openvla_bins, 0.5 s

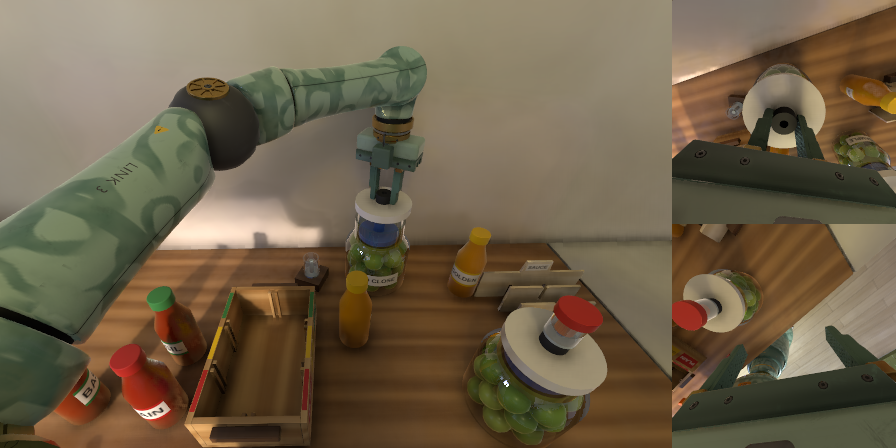R 365 141 225, 0 80 60, 88 29 -38, 110. L 96 -58 581, 0 79 61, 88 29 -38, 31. Base. Head 29 37. Camera 526, 0 -80 -60

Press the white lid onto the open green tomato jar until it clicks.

128 128 128 128 128 128 255 125 134 127 128 128 128 0 128 128 128 128 128
